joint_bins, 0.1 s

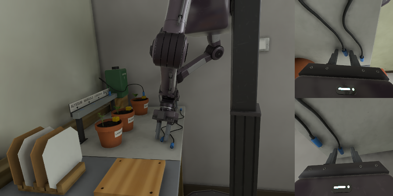R joints -4 34 -38 88 -9 -79 -46, 340 -305 815, 4 -45 -89, 100 9 0, 43. L joints 0 37 -69 98 -6 -87 -22, 214 196 815, 7 45 -89, -99 15 0, 35. Torso joints 933. Base. Camera -110 897 1165, 47 -86 -21, -88 -46 -8

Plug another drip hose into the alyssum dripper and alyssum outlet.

128 128 127 128 128 128 128 8 128 128 128 128 128 127 128 1 128 128 128 128
